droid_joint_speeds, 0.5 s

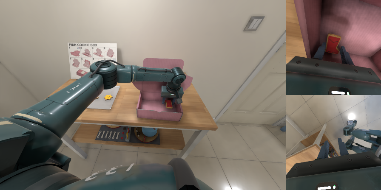R joints 86 90 -66 125 106 -103 -52, 314 -364 172, 1 9 -100, -100 1 -1, 30. L joints 90 9 -99 70 81 -79 76, 559 14 30, 20 4 -98, -21 98 0, 46. Torso joints 305. Base. Head 19 40. Camera 110 27 443, 73 24 -64, 32 -95 0

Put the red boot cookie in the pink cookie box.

[0.00, 0.00, 0.00, 0.00, 0.00, 0.00, 0.00, 0.73, -0.03, -0.01, -0.01, -0.03, -0.02, 0.03, -0.01, 0.51, 0.000, 0.000, 0.000, 0.000, 0.00, 0.00]
